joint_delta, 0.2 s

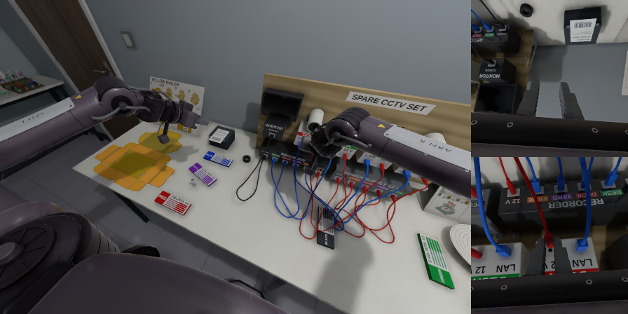R joints 96 22 -100 83 -61 -30 147, 675 -59 211, 66 0 -75, 1 100 0, 11. L joints 84 94 -75 119 -47 -5 100, 551 360 313, 76 -20 -62, 26 97 0, 28. Torso joints 744. Base. Head 24 46. Camera 130 35 656, 63 28 -72, 41 -91 0

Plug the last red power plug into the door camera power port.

R498501500498506497498489 L500500500501500500500500 B500500500
